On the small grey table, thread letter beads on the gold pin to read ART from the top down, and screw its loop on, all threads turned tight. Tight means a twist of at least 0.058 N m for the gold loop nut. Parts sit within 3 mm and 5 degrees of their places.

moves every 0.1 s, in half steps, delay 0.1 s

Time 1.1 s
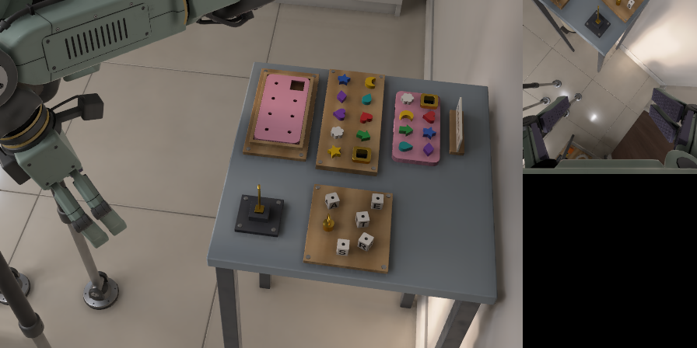C552 R446684379531595501549485414120e491644440

hold
R500504500
R500514500e500514500
R500528500e500530500
R500542500e500540500
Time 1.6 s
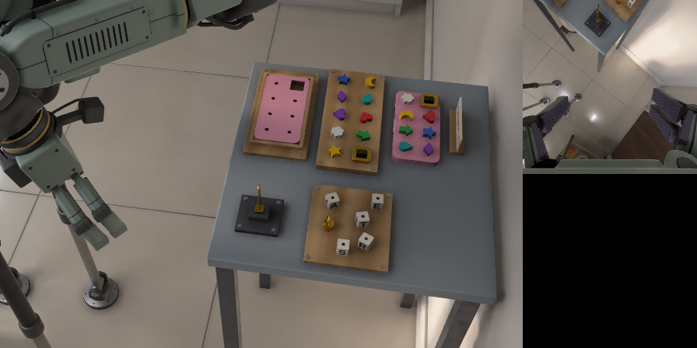C552 R446686379531595501549485414120e491645440

R500550500e502544500
R500546500e502544500
R500544500e500542500
R500542500e500542500
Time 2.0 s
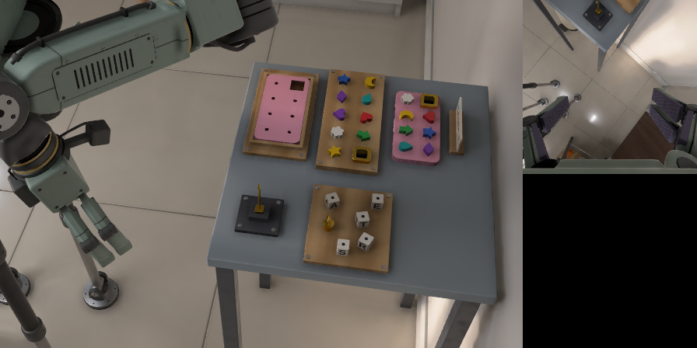C552 R446696379531595501549485414120e491654440

R500540500e500542500
R500542500e500542500
R500542500e500542500
R500540500e500540500
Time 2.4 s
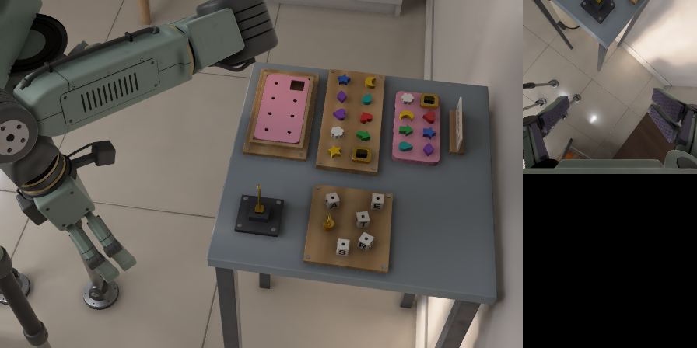C552 R446706379531595501549485414120e491664440

R500540500e500540500
R500540500e500540500
R500532500e498538500
R500524500e496532500
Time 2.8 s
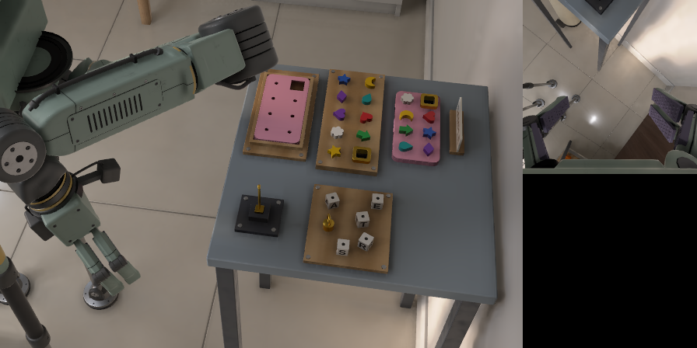C552 R446714379531595501549485414120e491673440

hold
hold
hold
hold
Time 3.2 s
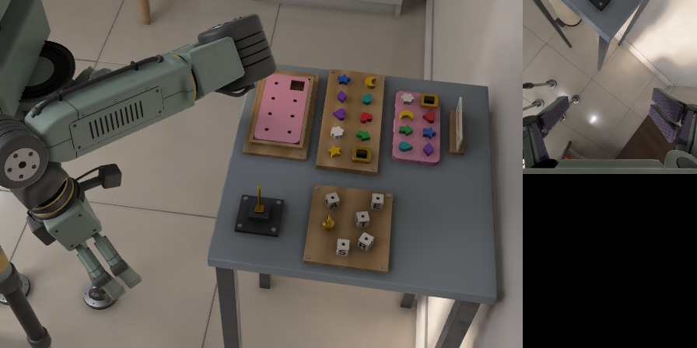C552 R446716379531595501549485414120e491676440

hold
R506500502500502500460
R518500505502506498460
R543498510506514496460e502500540
R567496515510524494460e501498562
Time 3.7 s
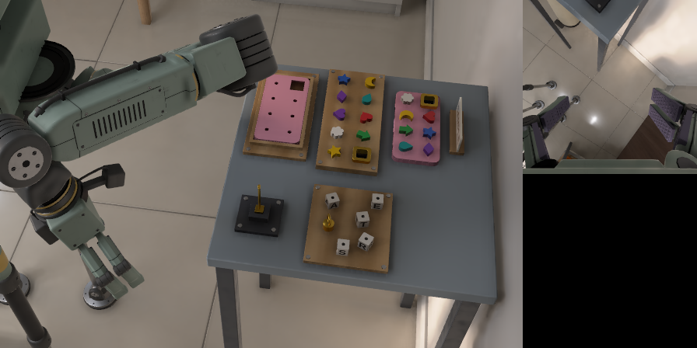C552 R448716379532595501547485413117e491678441

R589494522510532490460e500502582
R601496525509536488460e494502592
R605494525511536487467e494508590
R607492525509536486500e488510587
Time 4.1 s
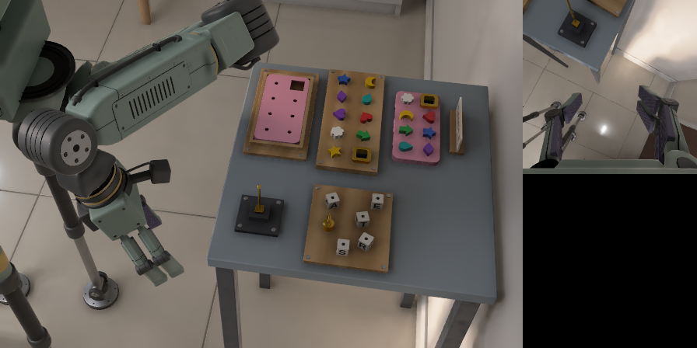C552 R466715383538593500526489404083e491678457

R609494525509538484500e484512587
R605494525507538484500e489528577
R605494523505536484500e485528575
R605494523505536484500e477520577
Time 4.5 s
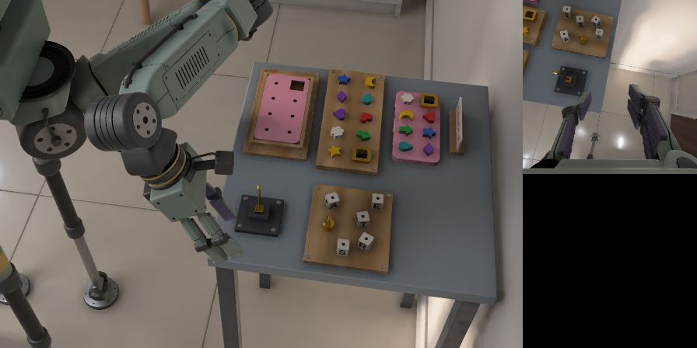C552 R489714389546588495498495400060e489682475

R593492522503532484500e481526565
R577494517501528486500e490534548
R552498510500518490500
R528498505500510494500
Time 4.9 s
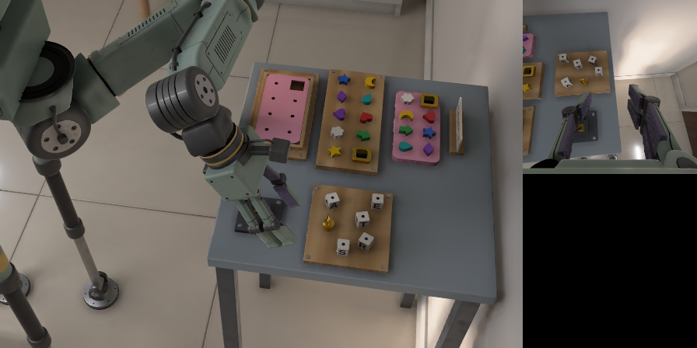C552 R509713393553583485474499404060e485688488

R510500502
hold
hold
hold
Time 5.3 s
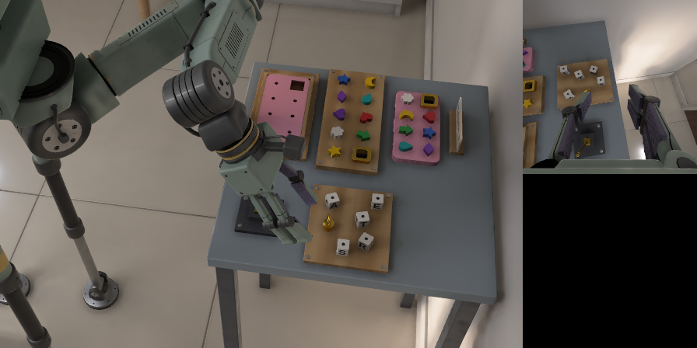C552 R513712394554582483469500405060e485690491

hold
R504502502500498500467
R514506507500492500500
R535516520500482500500
R553524532500474502500
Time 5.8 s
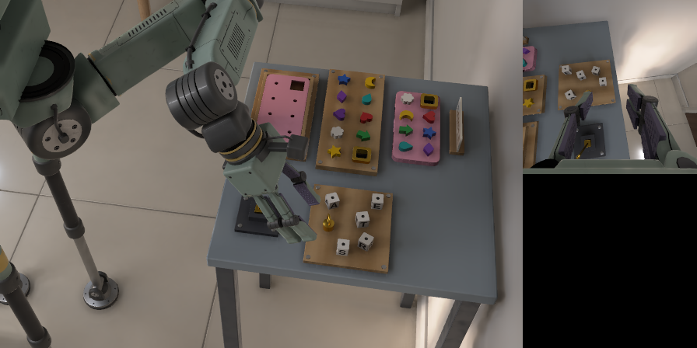C552 R515713395555582485473500404052e485690491

R570534541500466502500
R578536545500462502500
R576534543500462502500e502502498
R564528535500468502500
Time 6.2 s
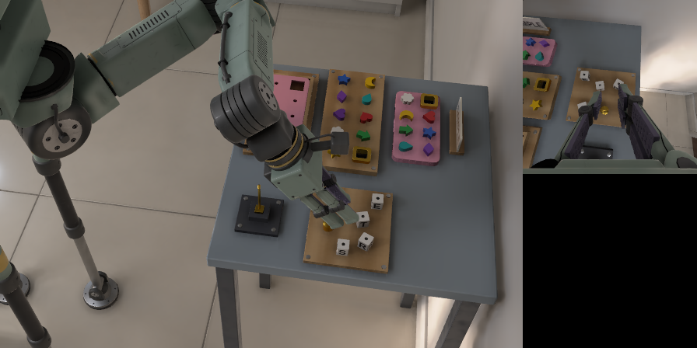C552 R531720404555583499498500400027e485692491

R541518524500480500500
R521510513500490500500
R508504506500496500500
hold
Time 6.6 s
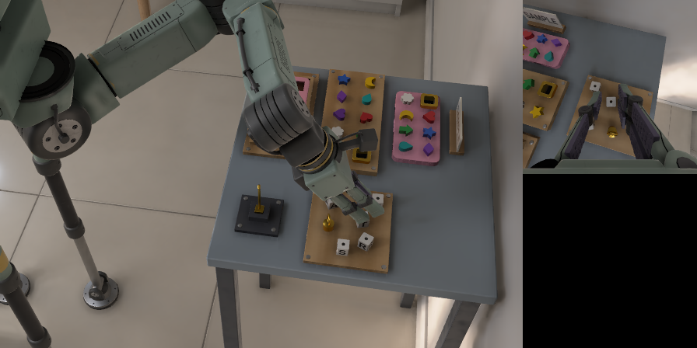C552 R538724408554584506512500401027e486692491

hold
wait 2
R498502498500498500500
R498506498
R496516496
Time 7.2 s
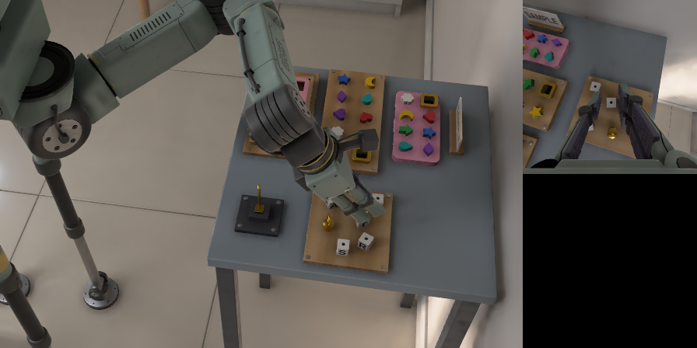C552 R538724408554584507513500401027e486692490

R496524496500498500500
R498528498
R500528498
R500520500
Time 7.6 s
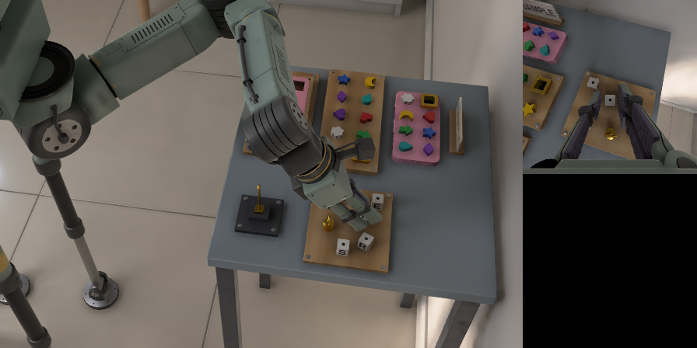C552 R538729408554584507514500401027e487694490

R500510500
R500506500
hold
hold
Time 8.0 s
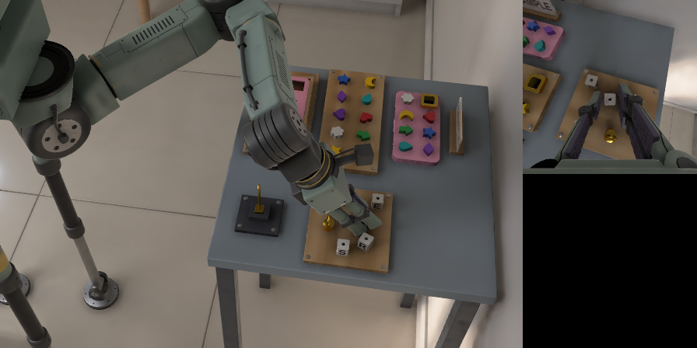C552 R538731407555583507514499401026e487696490

R500506500502500500486
hold
hold
hold
hold
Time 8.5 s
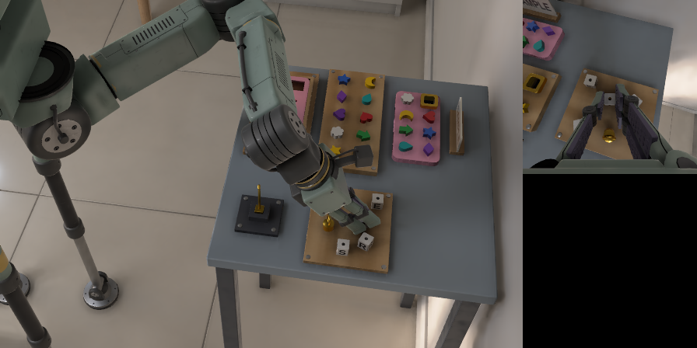C552 R538731407555583507514500401018e487696490

hold
R500504504500500502494
hold
hold
hold
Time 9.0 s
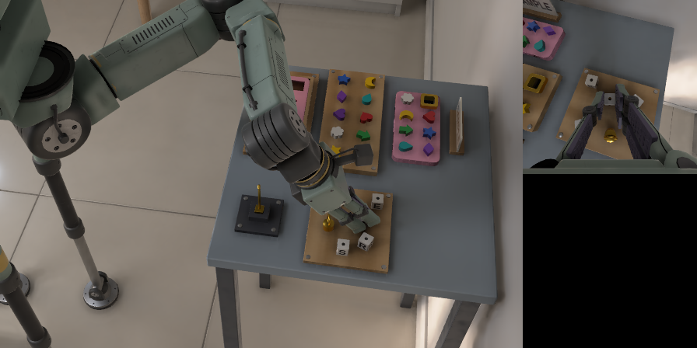C552 R538731407555583507514499401018e487696491

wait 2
R500498500
R498490500
R488472501500504500500
R474454503500508500500e486474509
R448448506500514500500
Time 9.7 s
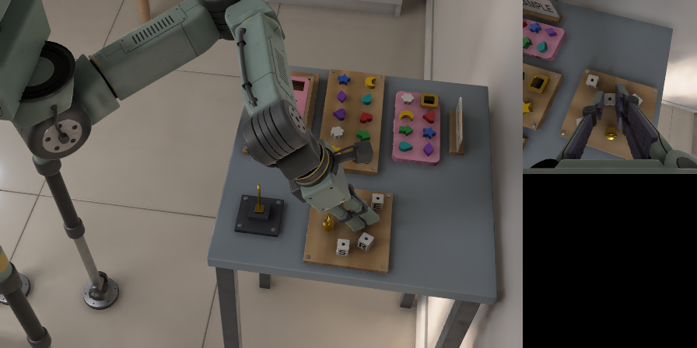C552 R537729407555584507513500401018e487695491

R424452507500520500500
R408456510500526500500
R400460511502528502500
R406464510502526502500e462474536
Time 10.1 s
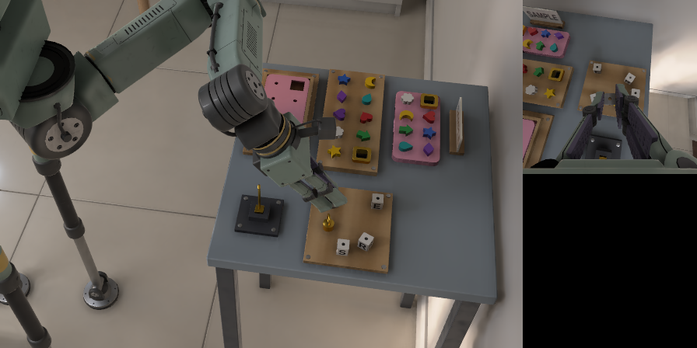C552 R524719409556583500501499400018e482691497

R416468508500522502500e454462536
R438476505500516502500e467474526
R464488502500510502500
R484496501
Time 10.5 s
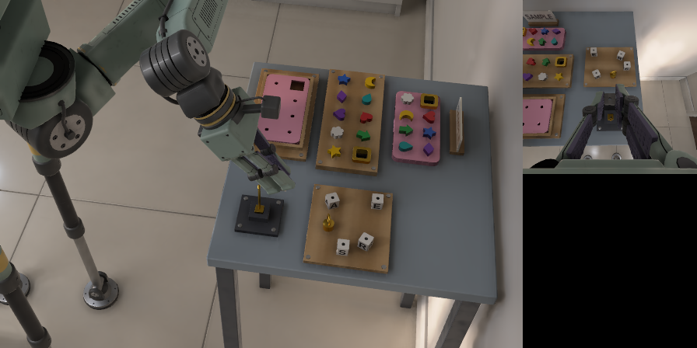C552 R504711411555583490482500402018e474686504

hold
hold
hold
hold
R498500500
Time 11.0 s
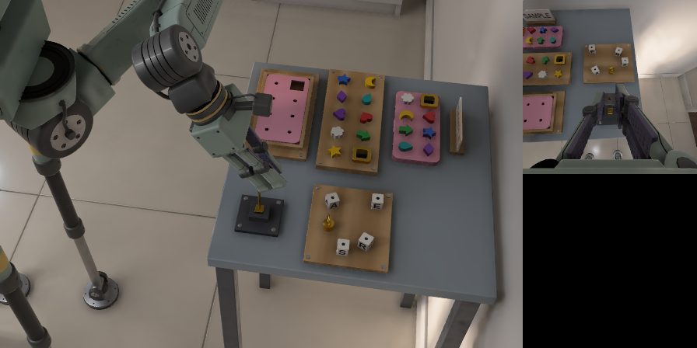C552 R502710411554584489480500402018e473686504

hold
R494500500
R492502500
R490502502500498500500
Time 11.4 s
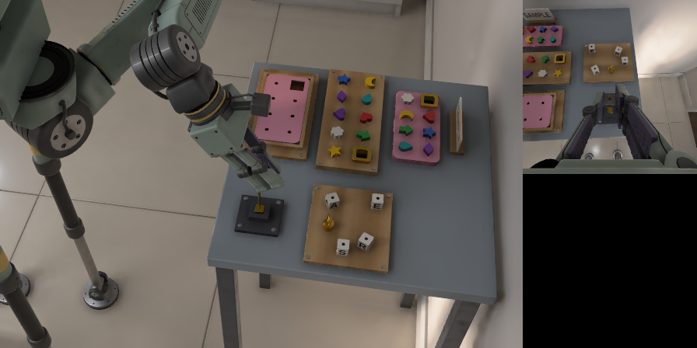C552 R501710411554584489480500402018e473686504

R490502502
R488500501500498500500
R488500501500498500500
R488502501500498500500
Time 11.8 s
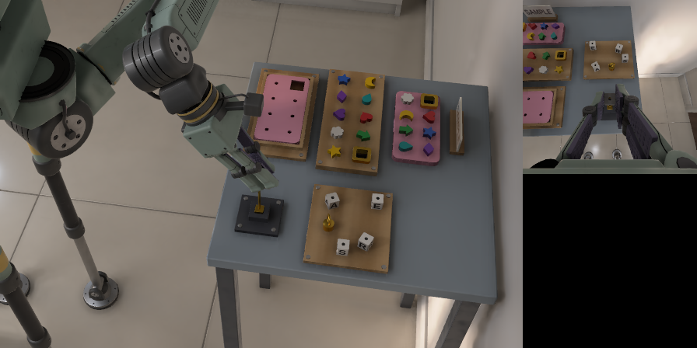C552 R499711412554583490482500402018e473685504

R490502502
R492502502500498500500
R494506500
R496508500
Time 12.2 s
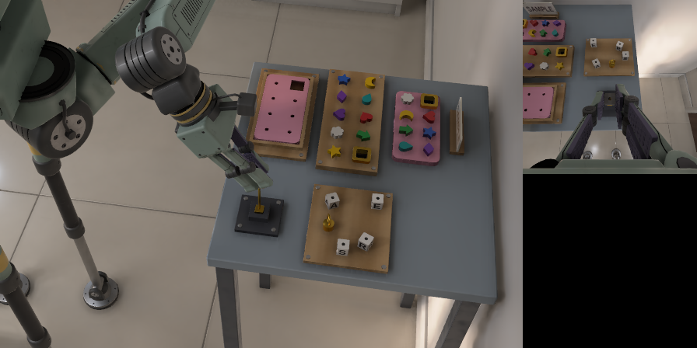C552 R497711412554583491483500401018e473685504

R498510500
R500510500
R500512500
R500512500
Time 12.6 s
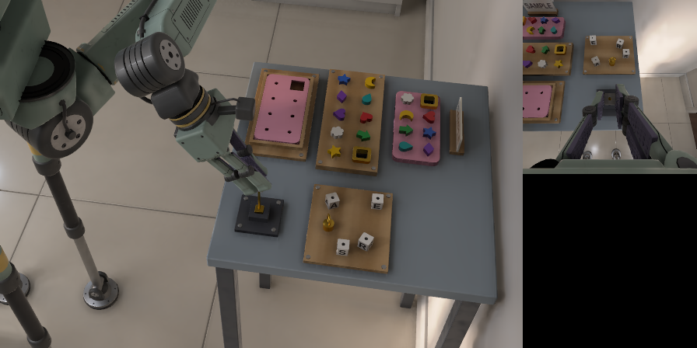C552 R497713412554583491483500401018e473685505

R500512500
R500500500
hold
hold
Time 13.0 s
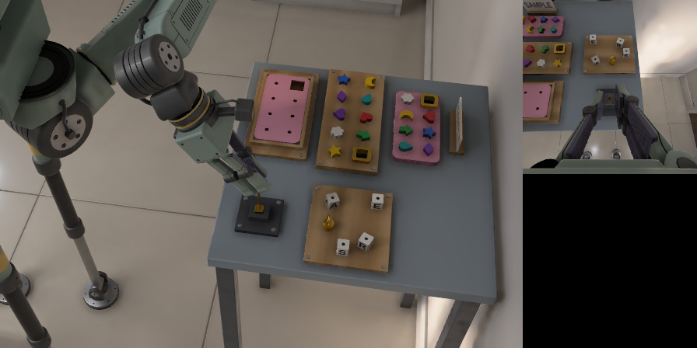C552 R497714412555583491483500401018e473686505

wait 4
R498498500
R498496500
hold
R500502502
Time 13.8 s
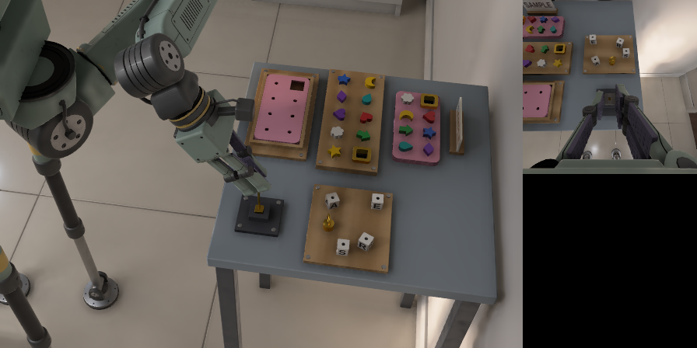C552 R496713412554583491483500401018e473686505

R500508502
R500512500
R500500500
hold
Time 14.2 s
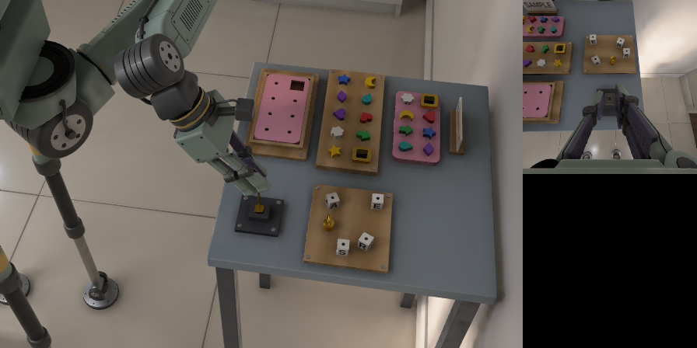C552 R496714412555583490483500401018e473686505

hold
hold
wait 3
R498498500
hold
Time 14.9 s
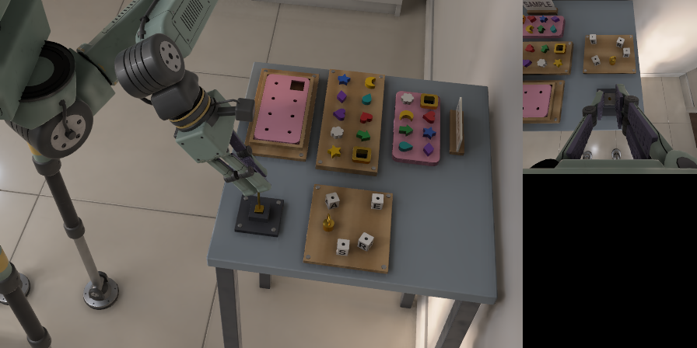C552 R496714412554583491483500401018e473686505

R500498498
R500500498
R500504498
R500510500
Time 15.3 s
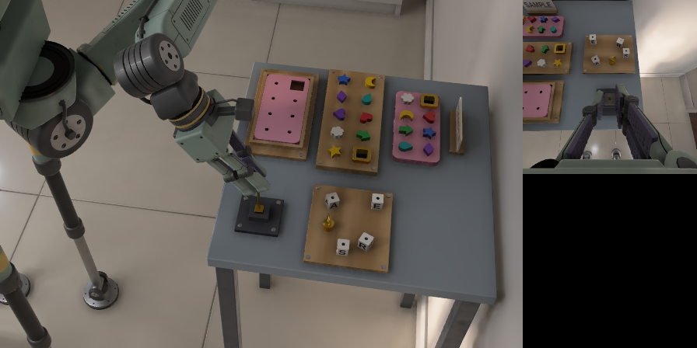C552 R496713412554583491483500401018e473686504

R500512500
R500500500
hold
hold
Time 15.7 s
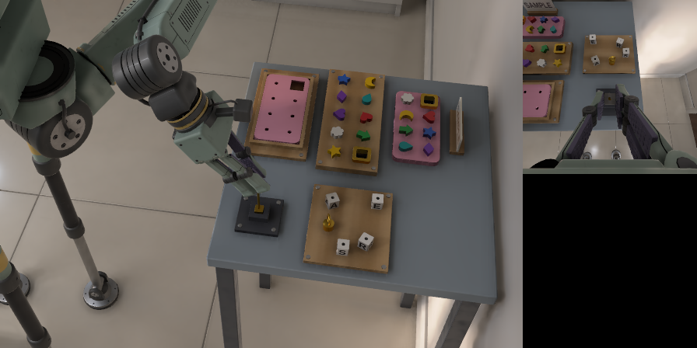C552 R496714412555583491483500401018e473686504

hold
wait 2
R500498502
R502498502
hold
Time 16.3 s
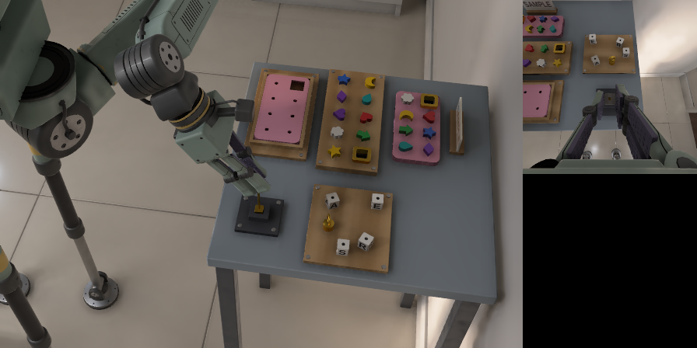C552 R496714412554583491483500401018e473686504

R502500500
hold
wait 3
R500502500
R500506500
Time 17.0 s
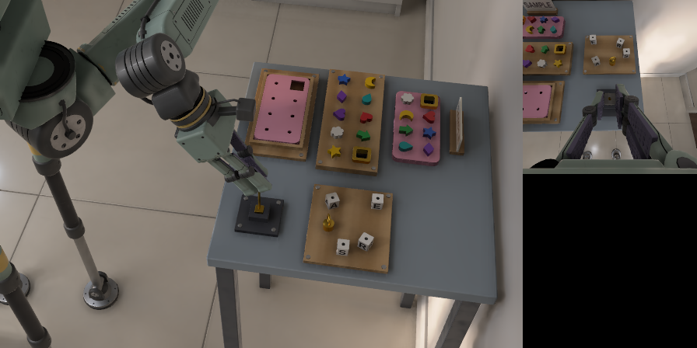C552 R497714412554583491483500401018e473686505

R500510500
R500512500
R500512500
R500512500
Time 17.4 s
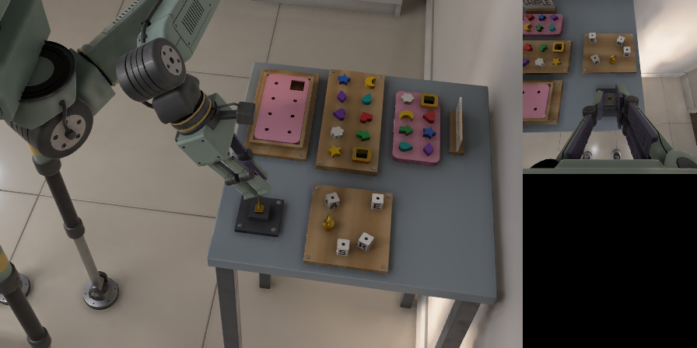C552 R497716412554583491483500401018e474687505

R500510500
R500510500
R500512500
R500512500
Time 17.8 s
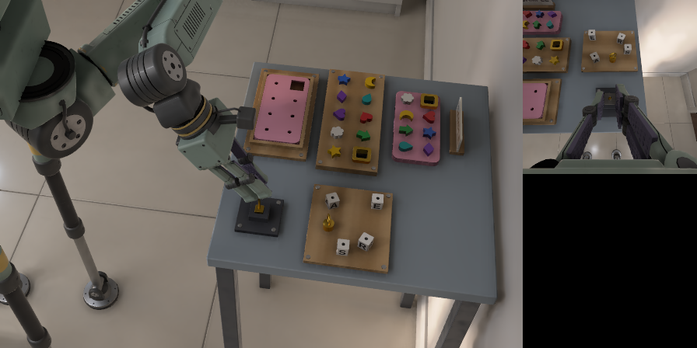C552 R497718412554583491483500401018e474688505

R500510500
R500510500
R500512500
R500512500
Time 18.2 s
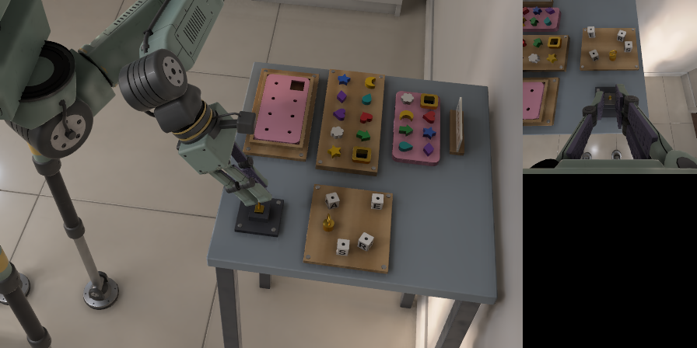C552 R497721412554583491483500401018e474689505

R500512500
R500510500
R500510500
R500512500
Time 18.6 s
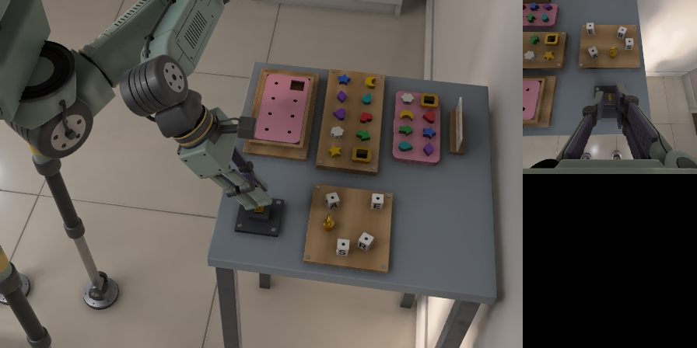C552 R497723412554583491483500401018e474691506

R500512500
R500512500
R500510500
R500510500
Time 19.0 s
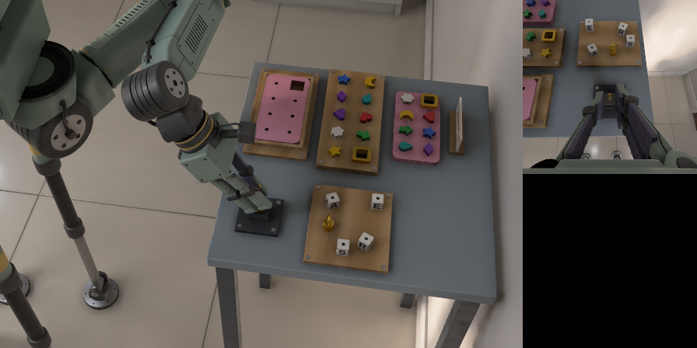C552 R497726412554583491483500401018e475692506

R500510500e498500502
R500510500e496496502
hold
R500502500
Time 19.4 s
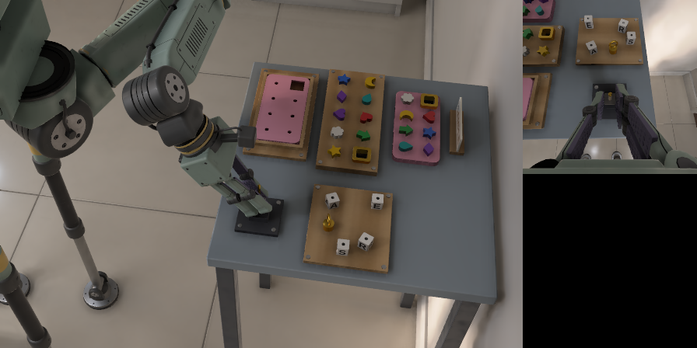C552 R497727412555583491483500401018e475692506

hold
hold
R500504500
R500506500
R500508500
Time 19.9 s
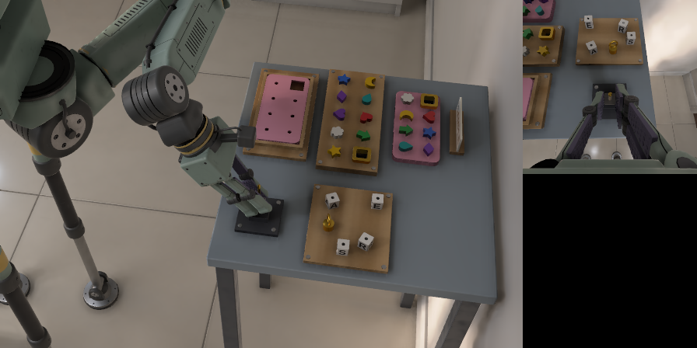C552 R497727412555583491483500401018e474692506

R500500500
hold
hold
hold
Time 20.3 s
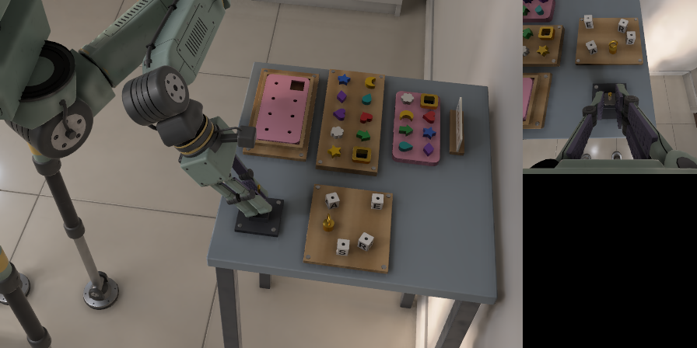C552 R497727412554583491483500401018e474692506

hold
hold
R500500500500500500510
R500500500500500500509
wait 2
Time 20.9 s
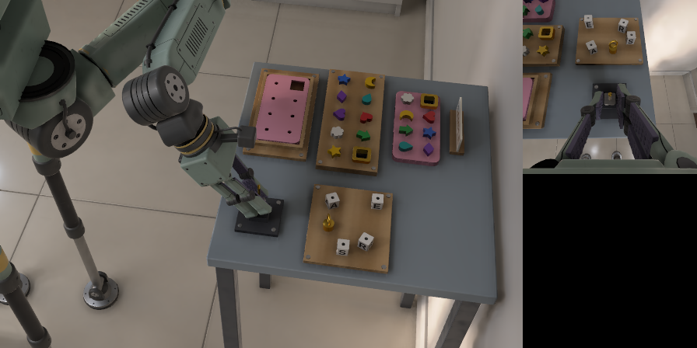C552 R497727412554583491483500401025e474692506

hold
hold
R500494500
R500486500
R500468500
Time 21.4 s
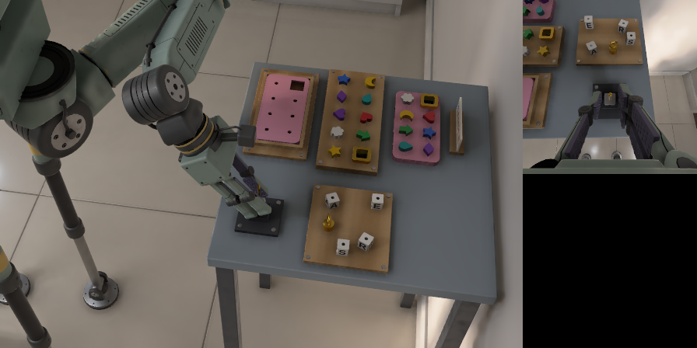C552 R497727412554583491483500401027e474692506

R502450500500498500500
R512444495500490500500
R526452491500480500500
R545476484500466500500e510444452
